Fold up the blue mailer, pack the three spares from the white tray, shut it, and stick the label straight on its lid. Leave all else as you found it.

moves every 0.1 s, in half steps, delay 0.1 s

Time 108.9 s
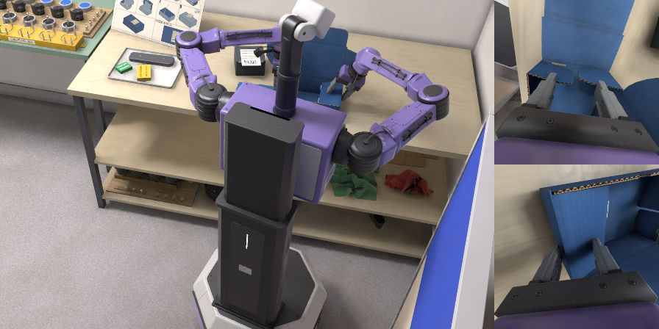C545 R597823663467591524408463512053e652759577 L543820672500600501519499598068e461769654

R508524517518510459500
R508528517516512459494
R508530515515512463500e462470524
R506532514514510466496
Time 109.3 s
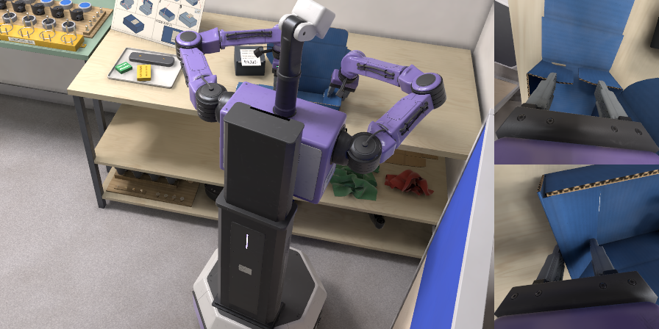C545 R598827665492593535402486515044e646751580 L543820672500600501519499598068e461769654

R507534510510510474500
R509532505504508480497
R514524502499506487500
R516516501496504493491
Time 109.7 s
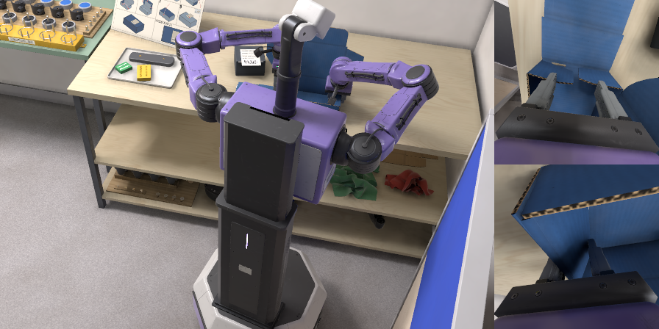C545 R599831667511590541402503520039e640747584 L543820672500600501519499598068e461769654

R516508501497500495500
R515506500497496495490
R512506501499496496490
R510504501499498498490
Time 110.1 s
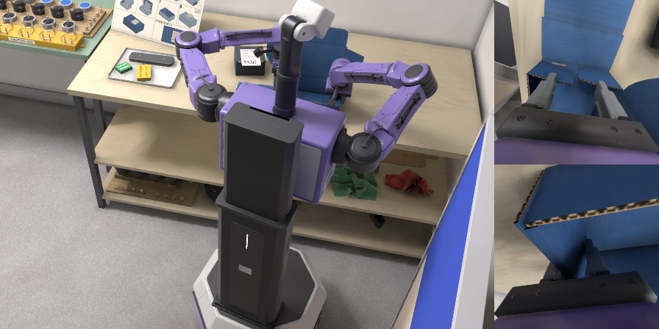C545 R601832666512590541402504520030e640747584 L543820672501600501519499598068e461769654

R508504502497500503490
R506502502498500506490
R503502503499500504490
R503502503500500500490
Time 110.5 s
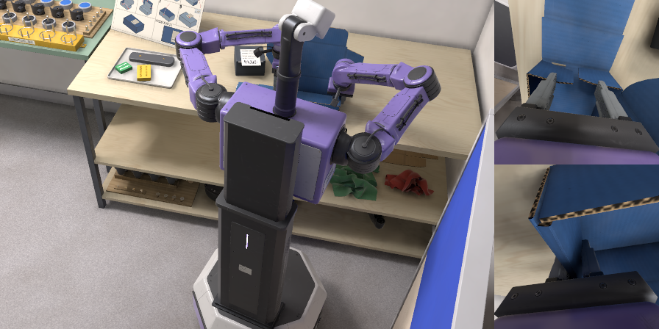C545 R602832666508590542402500519018e643748582 L543820672500600501519499598068e461769654

R501502502498500499491
R501502502499500498492 L498526501
R501502502499500498492
R501502504499500498493
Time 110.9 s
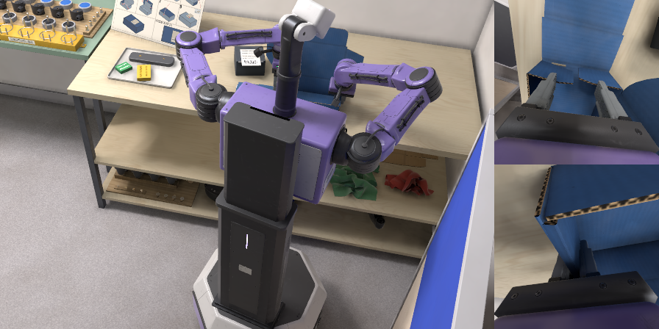C545 R602832666507591542402499519015e643748582 L543820672500600501519499598067e461769654

hold
hold
hold
hold
R501506502496498491511e491502508
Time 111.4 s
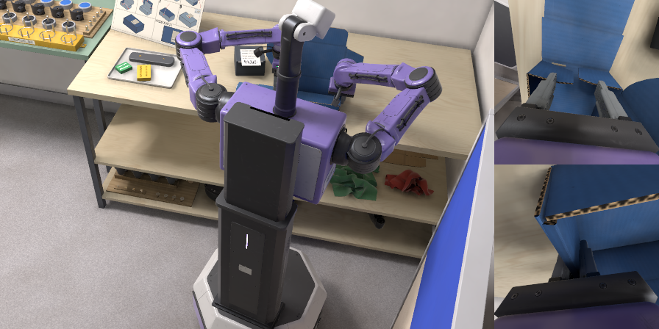C545 R602832666508591542402499520015e643748582 L543820672500600501519499598068e461769654

R501510502496498484500
R501510502496500484500
R501508504498500491474
R501504502498500499500
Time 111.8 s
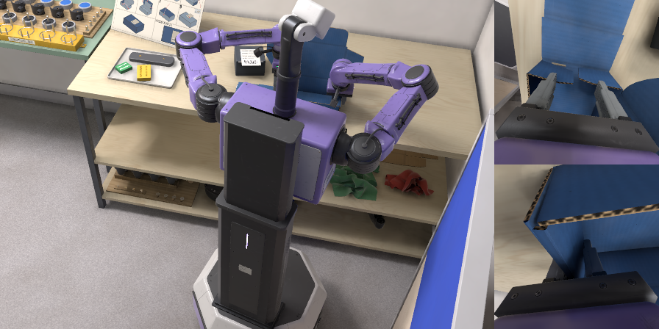C545 R602833666514590540402507519026e640748584 L543820672500600501519499598067e461769654

R501502504499500504500
R499502504500500506500
R499498504502500509500
hold
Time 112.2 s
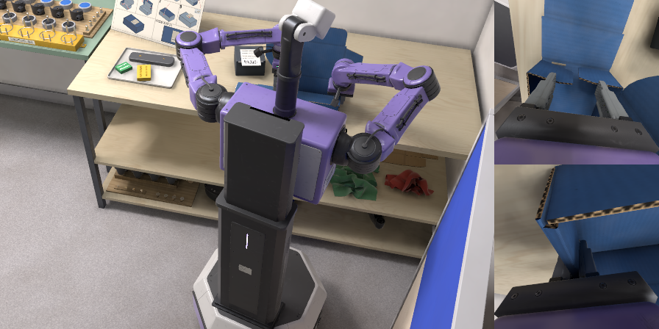C545 R602832666510591541402502519013e642748583 L543820672500600501519499598069e461769654

hold
hold
R501502504499500502509
hold
hold
